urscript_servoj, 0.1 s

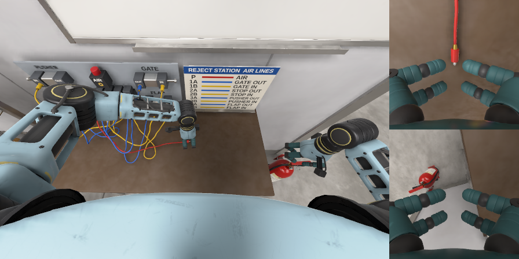R joints -38 51 25 131 55 -95 -55, 288 -387 131, 0 0 -100, 29 96 0, 20, tips 19 -18 109, 19 18 109, -19 18 109, -19 -18 109. L joints 72 19 -109 90 71 -66 -94, 404 36 39, 0 0 -100, 99 14 0, 20, tips 19 18 109, 19 -18 109, -19 -18 109, -19 18 109. Torso joints 835. Base. Head 1 62. Camera 117 0 676, 47 1 -88, 2 -100 0
servoj([-0.6669, 0.8882, 0.4403, 2.2820, 0.9607, -1.6652, -0.9665]) # right
rq_move(210) # right
set_thumb([0.019, -0.018, 0.109]) # right
set_index([0.019, 0.018, 0.109]) # right
set_middle([-0.019, 0.018, 0.109]) # right
set_ring([-0.019, -0.018, 0.109]) # right
servoj([1.2546, 0.3341, -1.9032, 1.5793, 1.2428, -1.1532, -1.6350]) # left
rq_move(210) # left
set_thumb([0.019, 0.018, 0.109]) # left
set_index([0.019, -0.018, 0.109]) # left
set_middle([-0.019, -0.018, 0.109]) # left
set_ring([-0.019, 0.018, 0.109]) # left
set_torso([0.835])
set_base([0.000, 0.000, 0.0000])
set_head([0.0221, 1.0790])

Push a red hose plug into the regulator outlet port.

rq_move(208) # right
servoj([1.2511, 0.3459, -1.9084, 1.5848, 1.2367, -1.1459, -1.6375]) # left
set_base([0.000, 0.000, -0.0001])
